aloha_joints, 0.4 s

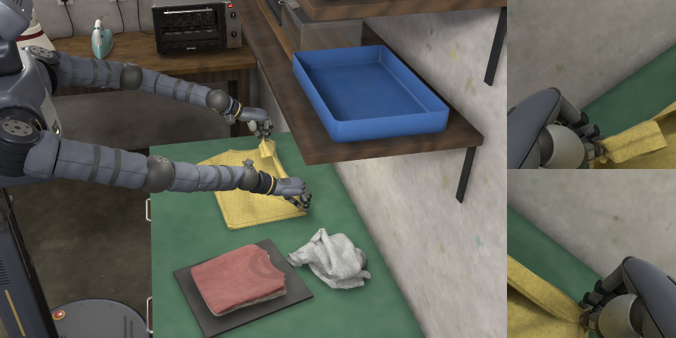R joints 65 -2 -98 24 9 -26 90, 793 -56 833, 41 0 -91, 91 1 41, 0, tips 14 39 125, 22 52 126, 2 52 127, -12 47 122, -28 49 109. L joints 61 35 -73 66 27 -37 53, 750 253 900, 30 0 -95, -95 0 -30, 0, tips 14 -39 125, 22 -50 126, 4 -50 125, -12 -47 122, -27 -49 109. Torso joints 748. Base. Camera 389 -1311 1856, 16 81 -56, 98 -21 -2
[1.060, 0.614, -1.274, 1.155, 0.469, -0.647, 0.931, 0.00, 0.014, -0.039, 0.125, 0.022, -0.050, 0.126, 0.004, -0.050, 0.125, -0.012, -0.047, 0.122, -0.027, -0.049, 0.109, 1.130, -0.043, -1.716, 0.418, 0.164, -0.455, 1.563, 0.00, 0.014, 0.039, 0.125, 0.022, 0.052, 0.126, 0.002, 0.052, 0.127, -0.012, 0.047, 0.122, -0.028, 0.049, 0.109, 0.748, 0.000, 0.000, 0.000]

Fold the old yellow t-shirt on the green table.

[1.021, 0.654, -1.278, 1.234, 0.476, -0.688, 0.952, 0.00, 0.020, -0.075, 0.108, 0.019, -0.031, 0.117, 0.005, -0.042, 0.121, -0.012, -0.048, 0.122, -0.027, -0.049, 0.109, 1.126, -0.018, -1.691, 0.472, 0.163, -0.483, 1.543, 0.00, 0.019, 0.073, 0.108, 0.018, 0.029, 0.115, 0.004, 0.041, 0.121, -0.012, 0.048, 0.122, -0.028, 0.050, 0.109, 0.748, 0.000, 0.000, 0.000]
